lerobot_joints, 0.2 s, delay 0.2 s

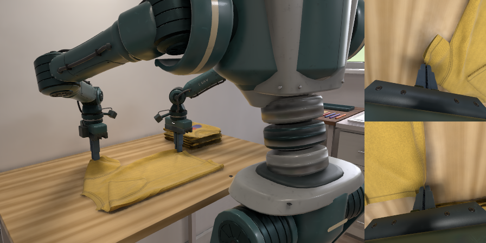R joints 79 8 -116 59 -86 60 -48, 536 -56 821, 2 0 -100, 98 18 3, 2. L joints 70 34 -89 64 77 -73 -49, 563 260 848, 3 2 -100, -99 -17 -3, 2. Torso joints 463. Base. Camera -388 488 1186, 83 -51 -23, -53 -85 -2
{"right_j1.pos": 79.3, "right_j2.pos": 7.6, "right_j3.pos": -116.0, "right_j4.pos": 58.5, "right_j5.pos": -85.9, "right_j6.pos": 60.1, "right_j7.pos": -47.7, "right_grip.pos": 2, "left_j1.pos": 69.5, "left_j2.pos": 34.2, "left_j3.pos": -88.6, "left_j4.pos": 63.7, "left_j5.pos": 77.3, "left_j6.pos": -72.5, "left_j7.pos": -49.0, "left_grip.pos": 2, "t1.pos": 463.2, "forward.pos": 0.0, "left.pos": 0.0, "turn_left.pos": 0.0}

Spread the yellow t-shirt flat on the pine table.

{"right_j1.pos": 83.3, "right_j2.pos": 12.5, "right_j3.pos": -119.1, "right_j4.pos": 72.5, "right_j5.pos": -94.3, "right_j6.pos": 54.0, "right_j7.pos": -35.5, "right_grip.pos": 4, "left_j1.pos": 71.1, "left_j2.pos": 44.5, "left_j3.pos": -89.0, "left_j4.pos": 85.8, "left_j5.pos": 70.3, "left_j6.pos": -72.4, "left_j7.pos": -35.9, "left_grip.pos": 3, "t1.pos": 463.3, "forward.pos": 0.0, "left.pos": 0.0, "turn_left.pos": 0.0}
